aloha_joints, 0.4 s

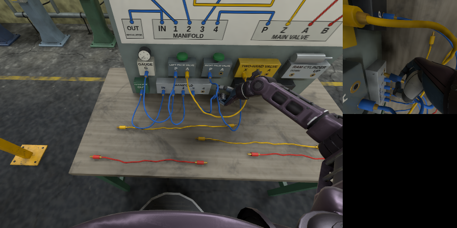R joints 55 52 -68 81 95 -47 142, 585 -184 942, 57 79 -23, -16 -17 -97, 3, tips 14 27 90, 15 48 92, 6 38 53, -8 34 48, -18 35 44. Torso joints 736. Base. Head 2 56. Camera 122 -1 1445, 56 2 -83, 3 -100 0
[0.956, 0.904, -1.186, 1.415, 1.662, -0.827, 2.473, 0.04, 0.014, 0.027, 0.090, 0.015, 0.048, 0.092, 0.006, 0.038, 0.053, -0.008, 0.034, 0.048, -0.018, 0.035, 0.044, 0.736, 0.000, 0.000, 0.000, 0.027, 0.978]

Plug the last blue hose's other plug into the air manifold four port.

[0.893, 0.744, -1.200, 1.242, 1.620, -0.745, 2.414, 0.00, 0.018, 0.052, 0.073, 0.022, 0.025, 0.074, 0.006, 0.038, 0.053, -0.008, 0.035, 0.048, -0.018, 0.035, 0.043, 0.736, 0.000, 0.000, 0.000, 0.027, 0.978]
